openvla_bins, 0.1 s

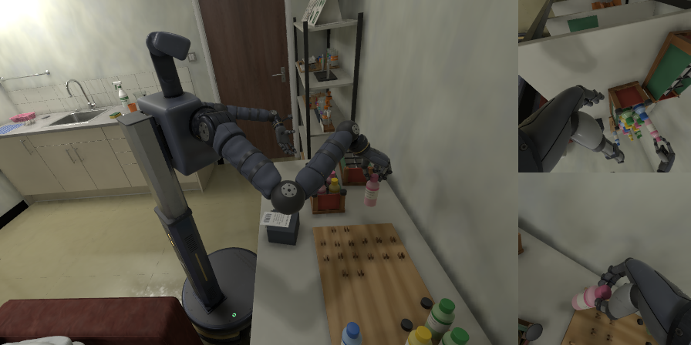R 416 17 894, 13 83 53, 98 -5 -17, 20, tips 15 30 124, 24 65 125, 6 66 125, -10 42 56, -22 42 51. L 187 -164 1320, 42 38 -82, -10 -88 -46, 96, tips 15 12 123, 21 -106 124, 4 -106 125, -13 -107 122, -28 -104 102. Base. Camera 1572, -13 -83 -54

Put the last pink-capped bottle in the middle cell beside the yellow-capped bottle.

131 116 141 128 123 125 15 128 128 128 128 128 128 128 128 128 128 128 128 128 128 128 128 128 128 128 128 128 255 128 128 128 128 128 128 128 128 128 128 128 128 128 128 128 128 128 128
